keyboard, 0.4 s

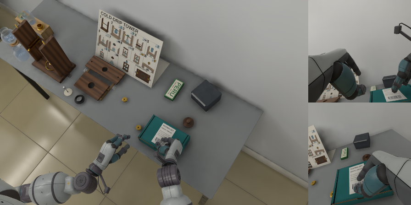R -86 1354 401, -55 67 49, 78 21 58, 5, tips 21 39 154, 24 74 157, 9 54 93. L -245 1279 383, 62 54 58, -14 79 -59, 18, tips 21 -31 153, 23 -85 155, 9 -55 93. Base. Camera 1461, -8 91 41, 100 9 0

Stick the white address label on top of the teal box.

R> d41 r51 s48 z34 thumb -1 -11 -1 index -1 9 -2 L> a11 r16 w8 z20 thumb 0 9 0 index -1 -8 0
